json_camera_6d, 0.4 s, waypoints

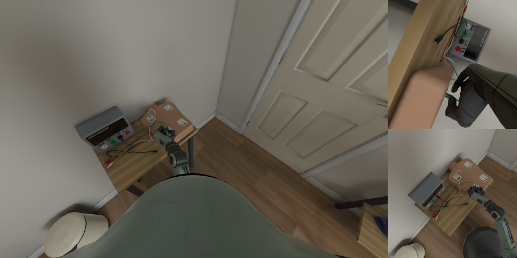R -166 2 811, 13 -60 79, -99 -14 5, 4, tips 21 40 128, 24 73 131, 8 53 79, -14 51 70. Base. Camera 749, 0 -60 -80
{"arm": {"position": [-0.166, 0.002, 0.811], "rotation": [-0.075, 0.790, 0.609, -0.989, -0.136, 0.054], "gripper": 0.004, "thumb": [0.021, 0.040, 0.128], "index": [0.024, 0.073, 0.131], "middle": [0.008, 0.053, 0.079], "ring": [-0.014, 0.051, 0.070]}, "base": [0.000, 0.000, 0.000]}

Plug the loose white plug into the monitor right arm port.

{"arm": {"position": [-0.188, 0.013, 0.786], "rotation": [-0.172, 0.895, 0.411, -0.980, -0.198, 0.022], "gripper": 0.005, "thumb": [0.022, 0.039, 0.128], "index": [0.024, 0.073, 0.130], "middle": [0.008, 0.053, 0.089], "ring": [-0.014, 0.048, 0.079]}, "base": [0.000, 0.000, 0.000]}
